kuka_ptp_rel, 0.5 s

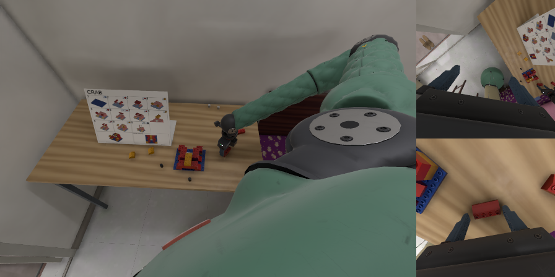R joints 58 78 -106 123 53 -56 45, 437 -436 758, 0 0 -100, 24 -97 0, 73. L joints 109 57 -95 107 103 -98 50, 733 322 1315, 0 0 -100, 0 -100 0, 110. Torso joints 802. Head -39 54. Camera 117 -47 1551, 45 -37 -82, -63 -78 0

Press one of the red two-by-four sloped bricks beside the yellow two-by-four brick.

R: PTP_REL {A1 0.28, A2 -1.19, A3 -1.82, A4 -1.52, A5 -0.95, A6 1.47, A7 0.79}
L: PTP_REL {A1 -0.01, A2 0.06, A3 0.00, A4 0.11, A5 -0.03, A6 0.04, A7 0.05}
